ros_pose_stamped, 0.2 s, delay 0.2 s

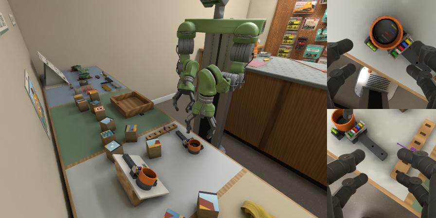R 518 65 1003, 67 24 -70, 33 -94 0, 40, tips 18 -28 146, 18 28 147, -18 28 147, -18 -28 147. L 610 215 977, 12 -1 -99, 32 -95 5, 73, tips 18 45 147, 18 -44 147, -18 -44 146, -18 45 147. Base. Camera 1165 447 1430, -68 -54 -50, -62 79 0
right_pose: {position: {x: 0.5178, y: 0.0646, z: 1.0031}, orientation: {x: -0.910, y: -0.156, z: -0.378, w: 0.067}}
right_gripper: {position: 0.0401}
right_thumb: {thumb_x: 0.0185, thumb_y: -0.0280, thumb_z: 0.1464}
right_index: {index_x: 0.0184, index_y: 0.0281, index_z: 0.1469}
right_middle: {middle_x: -0.0184, middle_y: 0.0283, middle_z: 0.1469}
right_ring: {ring_x: -0.0184, ring_y: -0.0277, ring_z: 0.1466}
left_pose: {position: {x: 0.6095, y: 0.2150, z: 0.9770}, orientation: {x: 0.985, y: 0.162, z: 0.057, w: 0.015}}
left_gripper: {position: 0.0735}
left_thumb: {thumb_x: 0.0182, thumb_y: 0.0452, thumb_z: 0.1465}
left_index: {index_x: 0.0184, index_y: -0.0443, index_z: 0.1466}
left_middle: {middle_x: -0.0184, middle_y: -0.0441, middle_z: 0.1461}
left_ring: {ring_x: -0.0184, ring_y: 0.0445, ring_z: 0.1469}
base: {forward: 0.0000, left: 0.0000, turn_left: 0.000}

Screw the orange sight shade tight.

right_pose: {position: {x: 0.5146, y: 0.0622, z: 1.0059}, orientation: {x: -0.911, y: -0.155, z: -0.376, w: 0.064}}
right_thumb: {thumb_x: 0.0185, thumb_y: -0.0281, thumb_z: 0.1463}
right_index: {index_x: 0.0184, index_y: 0.0283, index_z: 0.1468}
right_middle: {middle_x: -0.0184, middle_y: 0.0280, middle_z: 0.1470}
right_ring: {ring_x: -0.0184, ring_y: -0.0276, ring_z: 0.1466}
left_pose: {position: {x: 0.5668, y: 0.2186, z: 1.0049}, orientation: {x: 0.976, y: 0.160, z: 0.144, w: 0.033}}
left_gripper: {position: 0.0747}
left_thumb: {thumb_x: 0.0181, thumb_y: 0.0457, thumb_z: 0.1465}
left_index: {index_x: 0.0184, index_y: -0.0452, index_z: 0.1465}
left_middle: {middle_x: -0.0184, middle_y: -0.0450, middle_z: 0.1461}
left_ring: {ring_x: -0.0184, ring_y: 0.0454, ring_z: 0.1468}
base: {forward: 0.0001, left: 0.0000, turn_left: 0.000}
